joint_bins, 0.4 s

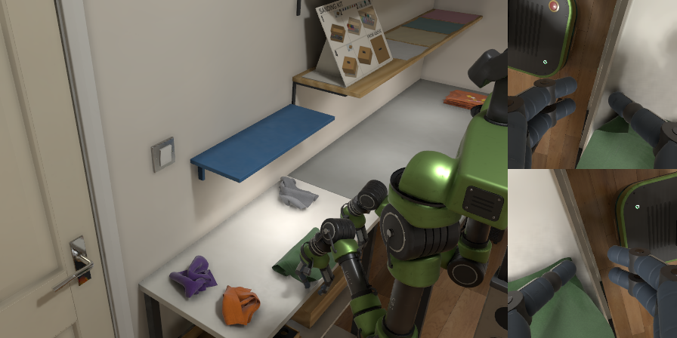R joints -8 -9 129 -9 -86 -166, 420 -186 20, -9 1 -100, -99 14 9, 30, tips 0 -24 145, 12 23 147, -12 23 147. L joints -32 -5 125 -24 -93 -143, 402 62 19, -8 -2 -100, 98 20 -8, 30, tips 0 24 145, 12 -23 147, -12 -23 147. Torso joints 545. Camera -189 1071 1093, 55 -67 -50, -76 -64 1

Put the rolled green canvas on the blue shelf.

135 137 136 132 112 120 63 128 127 128 128 129 128 128 129 128 129 141 134 128 111 120 81 128 132 128 128 124 128 128 124 128 128
